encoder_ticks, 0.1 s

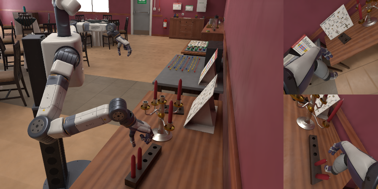R joints -24 46 42 112 70 -77 -24, 384 -507 185, 0 0 -100, 97 26 0, 46, tips 15 16 125, 24 78 125, 6 78 126, -10 40 66, -21 39 60. L joints 39 105 -32 120 106 -54 -4, 429 400 373, 0 0 -100, -91 42 0, 55, tips 15 -12 125, 24 -82 125, 6 -82 126, -10 -40 66, -21 -39 59. Torso joints 720. Base. Camera 223 -1291 769, 19 90 -40, 98 -20 2
1773,2572,2522,3317,2843,1176,1775,46,15,16,125,24,78,125,6,78,126,-10,40,66,-21,39,60,2486,3238,1684,3412,3256,1436,1997,55,15,-12,125,24,-82,125,6,-82,126,-10,-40,66,-21,-39,59,720,0,0,2048

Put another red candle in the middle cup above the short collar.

1773,2566,2511,3311,2836,1187,1768,47,15,16,125,24,78,125,6,78,125,-10,40,65,-21,39,60,2486,3238,1685,3412,3256,1436,1997,55,15,-12,125,24,-82,125,6,-82,126,-10,-40,66,-22,-39,59,720,0,0,2048
